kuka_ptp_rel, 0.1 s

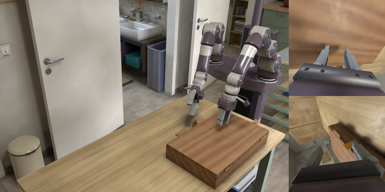R joints -23 31 36 87 -2 -37 -86, 604 44 158, 81 37 -45, -43 -15 -89, 94. L joints 4 44 -3 96 2 28 -96, 568 220 141, 25 0 -97, 97 0 25, 48. Torso joints 777. Base. Camera 1703 841 953, -61 -64 -47, -73 69 0

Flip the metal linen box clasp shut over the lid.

R: PTP_REL {A1 0.31, A2 -2.97, A3 0.39, A4 3.06, A5 1.32, A6 1.06, A7 -0.38}
R: GRIP(94.0)
L: PTP_REL {A1 -0.12, A2 -2.58, A3 0.28, A4 2.53, A5 -0.06, A6 -0.23, A7 0.16}
L: GRIP(66.2)
